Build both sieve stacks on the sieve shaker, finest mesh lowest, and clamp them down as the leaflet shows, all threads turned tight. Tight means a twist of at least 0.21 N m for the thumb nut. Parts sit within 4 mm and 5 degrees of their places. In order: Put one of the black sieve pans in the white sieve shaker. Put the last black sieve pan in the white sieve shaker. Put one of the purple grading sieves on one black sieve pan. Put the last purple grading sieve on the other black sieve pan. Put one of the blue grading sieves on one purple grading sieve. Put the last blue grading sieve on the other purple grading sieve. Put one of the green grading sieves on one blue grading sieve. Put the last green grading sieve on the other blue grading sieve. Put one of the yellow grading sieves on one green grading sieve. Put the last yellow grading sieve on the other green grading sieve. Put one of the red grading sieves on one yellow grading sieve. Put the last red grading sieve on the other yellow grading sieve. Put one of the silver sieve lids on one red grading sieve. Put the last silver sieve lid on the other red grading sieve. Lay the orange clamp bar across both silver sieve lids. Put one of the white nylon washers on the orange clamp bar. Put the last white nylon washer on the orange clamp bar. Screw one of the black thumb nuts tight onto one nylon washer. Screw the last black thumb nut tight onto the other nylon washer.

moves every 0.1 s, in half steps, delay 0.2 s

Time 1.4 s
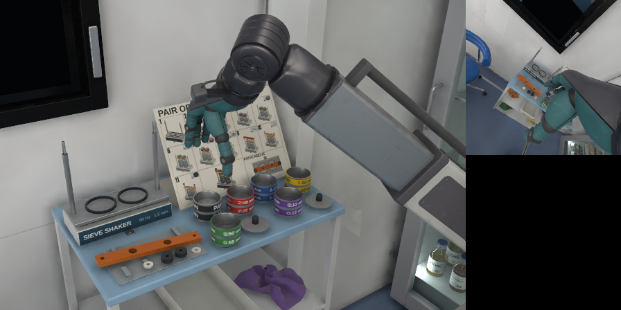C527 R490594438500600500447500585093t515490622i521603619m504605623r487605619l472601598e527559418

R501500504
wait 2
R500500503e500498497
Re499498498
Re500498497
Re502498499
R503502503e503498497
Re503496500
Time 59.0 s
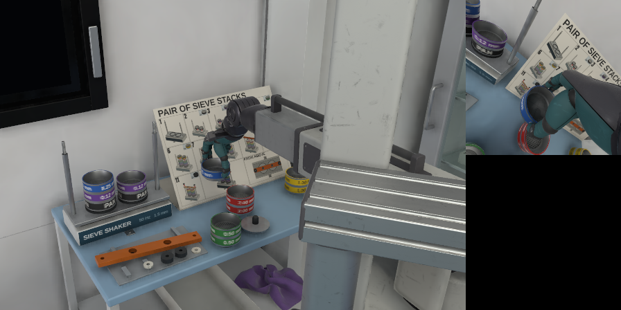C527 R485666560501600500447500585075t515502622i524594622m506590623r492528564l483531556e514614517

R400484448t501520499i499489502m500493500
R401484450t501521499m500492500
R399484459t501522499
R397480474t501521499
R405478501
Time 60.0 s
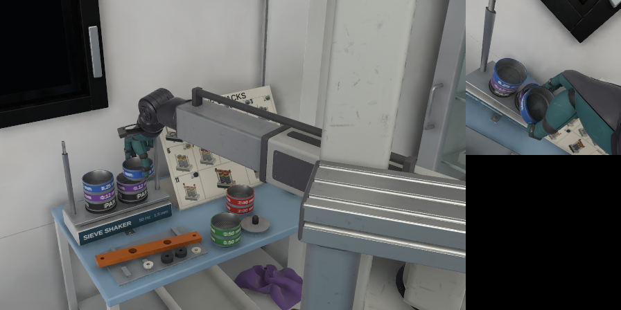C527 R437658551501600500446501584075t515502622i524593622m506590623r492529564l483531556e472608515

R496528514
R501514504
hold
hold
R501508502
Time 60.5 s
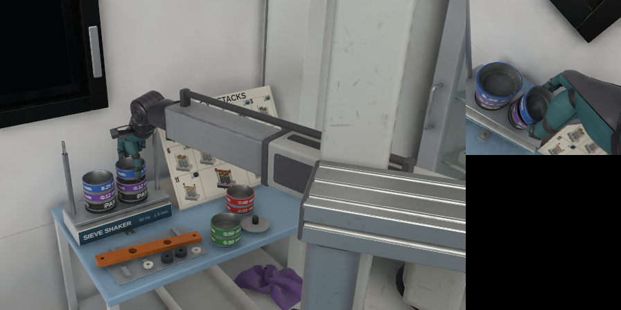C527 R433663557500600500446501584075t515502622i524593622m506590623r492529564l483531556e469612519

R501518502
R501522502
R501518502
R503510503
hold
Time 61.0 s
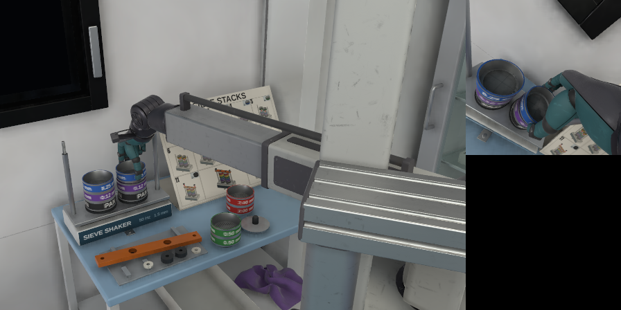C527 R433667557500600500446500584075t515502622i524593622m506590623r492529564l483531556e469616519

hold
R503502500
Rt501516499i499492501m501495499
Rt500505500i499497500m500498500r500500499
R501500502t500499500i500501500m500501500r500500501
Rr499500500
R504494502t500499500m500501500r500500499
R504478502t500499500i500501500m500501500r500500499
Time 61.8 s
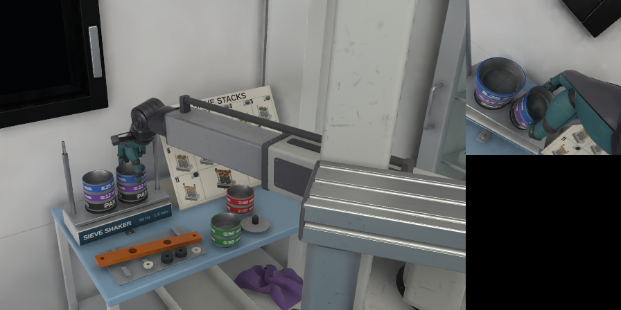C527 R433667558500600500446500584078t515500622i524595622m506591623r492529565l483531557e469616519

R504458499t500497500i500503499m500503500
R506436492500496500500t500494500i500506499m500508500r500500503l500499504
R513426484500490500500t500492500i500507498m500511500r499501506l499500505
R524436470500488500500i500506498m500510500l500501509
R537460457500488500500l500501506
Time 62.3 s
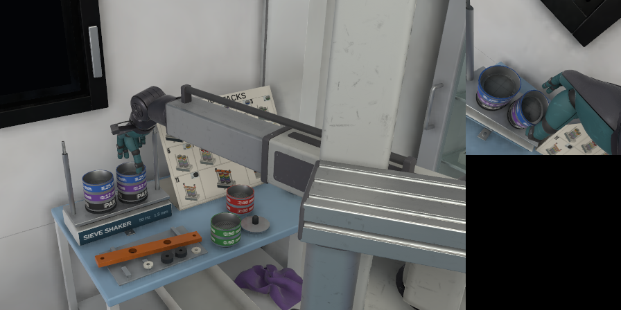C527 R434656556500600500443500582091t515493622i524600620m506599623r492529568l482531560e471606518

R556492448498486501500r500501503
R573518447498484501500r500501503l500501502
R588534453500484500500r500501503l500501502
R597542461499482498500r499501503l500501502
R601548468499482498500r499501503l500501502
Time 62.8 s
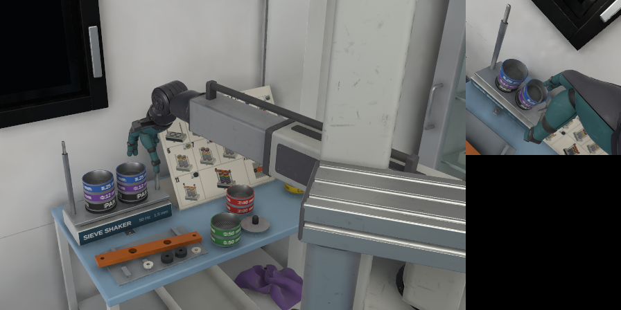C527 R449654543500600501433499574093t515490622i524604619m506605623r492531574l482532566e488605507

R601550471499482498500r500500502l500501502
R600550474497484500500r500500502l500500502
R600548474497484500500l500500503
R600550474500482500500
R598550473500482500500
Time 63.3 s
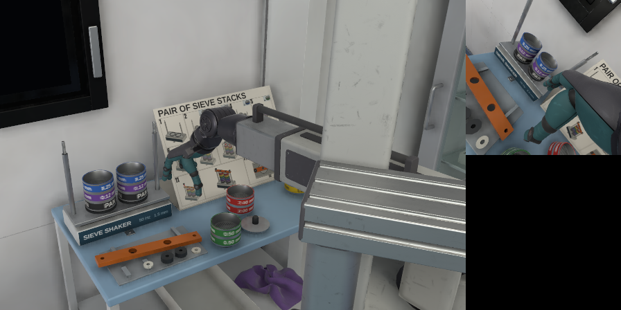C527 R474667535500600500422500563093t515490622i524604619m506605623r491531578l482533569e514616501

R592548476499484498500
R581544479499486498500
R563536484
R541526490
R520516496
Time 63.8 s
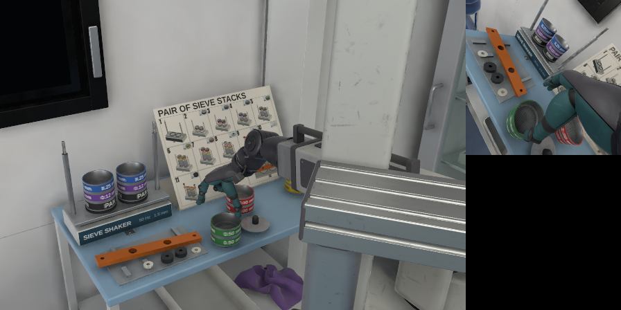C527 R496679529500600500415499552093t515490622i524604619m506605623r491532578l482533570e535625496

hold
hold
hold
R501518502
R500536500
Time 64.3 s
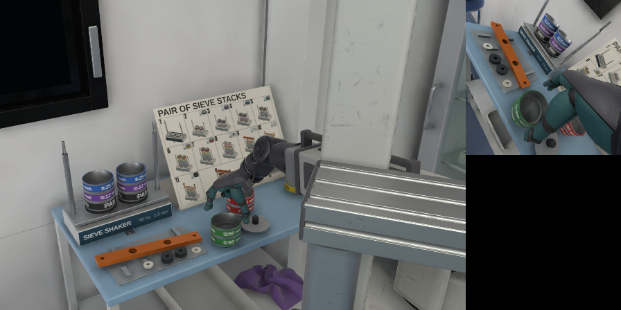C527 R498681528500600500415500552093t515490622i524604619m506605623r491532578l482533570e536627496

R500540500
R503532500
R504518502
hold
R501500502
